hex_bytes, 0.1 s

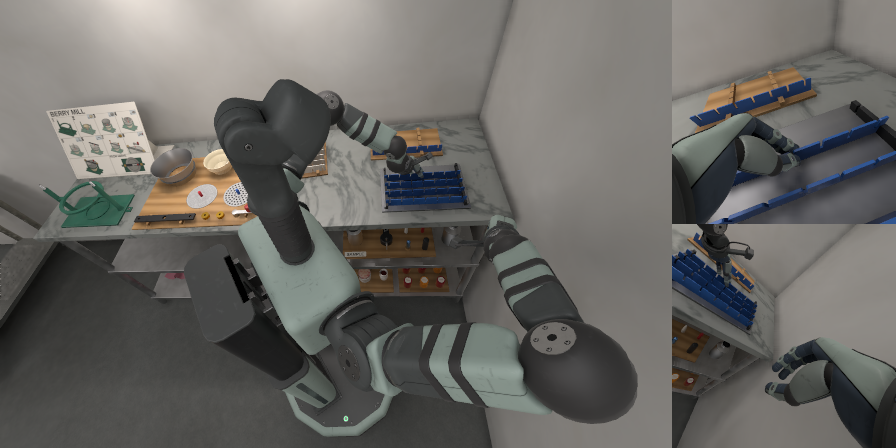R 294 678 406, 8 99 15, 47 -17 87, 14, tips 13 26 105, 20 53 106, 5 52 106, -9 34 55. L 201 829 793, 55 83 -7, 9 -14 -99, 0, tips 12 -32 105, 21 -43 106, 5 -46 105, -8 -34 53. Base. Camera 862, -11 81 58, 99 13 0

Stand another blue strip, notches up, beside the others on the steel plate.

800800800800800800D338008008008008008008008008008008008008017F97F4800800800FFF800800800800800800800800800800800800800800800
